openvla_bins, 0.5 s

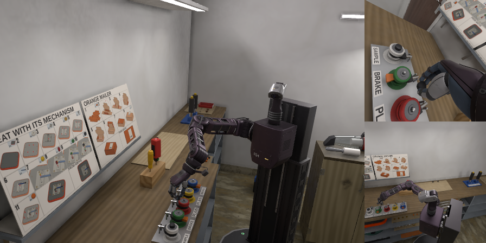R -18 326 1238, -4 95 32, -91 10 -41, 15, tips 11 25 104, 20 51 106, 5 53 105, -9 36 47, -18 35 43. Base. Camera 817, 4 -95 -32

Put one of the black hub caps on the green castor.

132 138 91 128 128 128 2 129 126 129 128 128 128 128 129 129 128 128 128 128 128 128 128 128 128
